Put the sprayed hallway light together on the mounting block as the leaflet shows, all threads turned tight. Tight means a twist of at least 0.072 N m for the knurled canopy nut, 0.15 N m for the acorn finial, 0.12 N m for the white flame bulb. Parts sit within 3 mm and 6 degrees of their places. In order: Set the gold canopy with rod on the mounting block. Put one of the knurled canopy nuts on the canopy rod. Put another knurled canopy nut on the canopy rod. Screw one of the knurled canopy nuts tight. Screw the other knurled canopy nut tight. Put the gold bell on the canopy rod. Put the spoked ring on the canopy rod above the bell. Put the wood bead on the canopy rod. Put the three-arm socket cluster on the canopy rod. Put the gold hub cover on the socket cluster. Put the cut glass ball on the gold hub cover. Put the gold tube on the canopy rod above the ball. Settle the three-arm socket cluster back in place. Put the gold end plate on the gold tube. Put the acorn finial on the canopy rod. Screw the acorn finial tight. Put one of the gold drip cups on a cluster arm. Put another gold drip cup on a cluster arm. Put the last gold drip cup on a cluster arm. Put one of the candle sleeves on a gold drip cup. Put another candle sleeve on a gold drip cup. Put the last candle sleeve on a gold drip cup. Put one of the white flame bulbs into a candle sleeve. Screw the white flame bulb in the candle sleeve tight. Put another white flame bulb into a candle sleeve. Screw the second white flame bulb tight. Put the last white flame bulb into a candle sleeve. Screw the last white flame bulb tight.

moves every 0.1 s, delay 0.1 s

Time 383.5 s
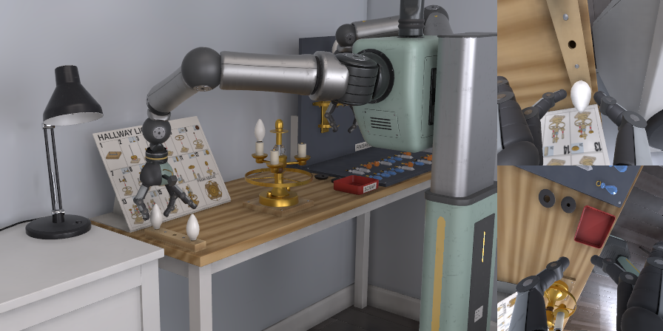C513 R580599841500600499595499467033t500474645i523603629m500524646r477600632e651510836 L438637717497600506415500447042t500531645i523398629m500471646r477398629e475532655

hold
L501499499
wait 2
Lt500498500m500501500
Lt500495500m500505500
Lt500495500
Lt500495500m500505500
Lt500495500m500505500
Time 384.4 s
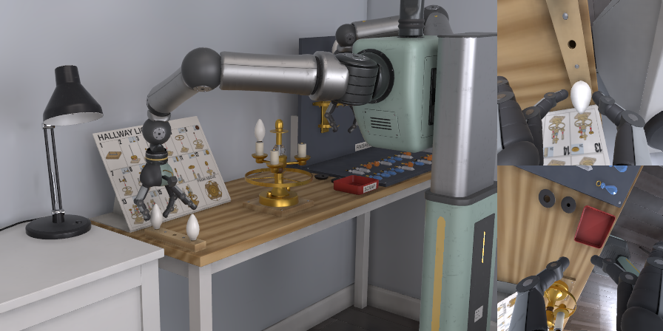C513 R580599842500600499595499467033t500474645i523603629m500524646r477600632e651510836 L438637717497600506415500447034t500527645i523398629m500475646r477398629e475532655

Lt500495500m500505500
Lt500497499m500503499
Lt500495498i500502501m500508497r500503503
Lt500491497i500505505m500513495r500506505
Lt500491497i500506505m500514495r500506505
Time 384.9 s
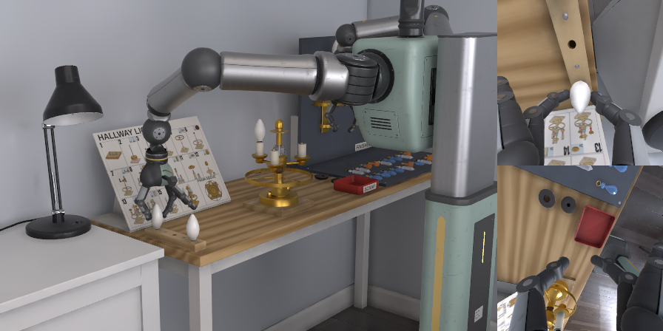C513 R580599842500600499595499467033t500474645i523603629m500524646r477600632e651510836 L438637717497600506415500447028t500524645i523398630m500478646r477398630e475532655

L501498500t500491497i500506505m500514496r500506505
L501490500i500506505r500506505
L502479500i500507505r500506505
L507474502500498500500i500507505r500506504
L516474505500496500500
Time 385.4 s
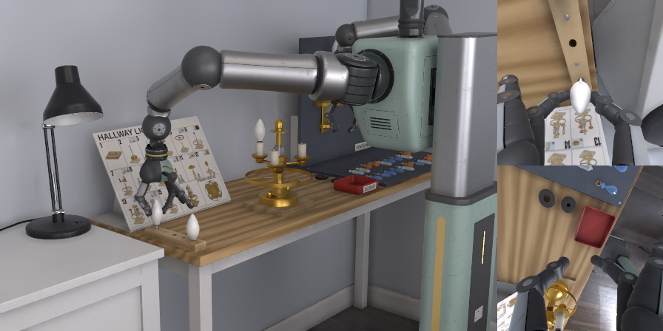C513 R580599842500600499595499467033t500474645i523603629m500524646r477600632e651510836 L438631717496600506415500447026t500523644i523409638m500479646r477408638e476530653

L529473512500492500500i500504502r500503502
L541473518500488500500i500502501r500504502
L550471521499486499500i500502501r500504502e501486508
L553469523500485499500i500504502e502479514
L553469523500485500500r500504502e503475518
